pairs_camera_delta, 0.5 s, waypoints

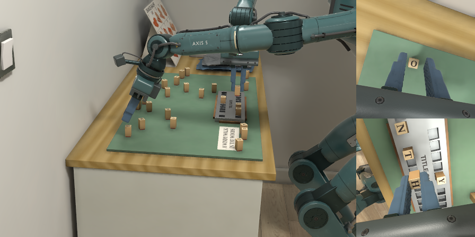R 180 -96 1569, -2 93 36, -99 -5 9, 15. L -134 -10 1372, -45 83 34, 3 -37 93, 27. Base. Camera 562, 2 -93 -36

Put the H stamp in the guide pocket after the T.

R: position x=+5 y=+10 z=-6 rotation rx=-0.1 ry=+0.2 rz=+0.1 grip=-3 | L: position x=+0 y=+0 z=+1 rotation rx=-0.3 ry=+0.0 rz=+0.3 | base forward=+0 left=+0 turn_left=+0.0
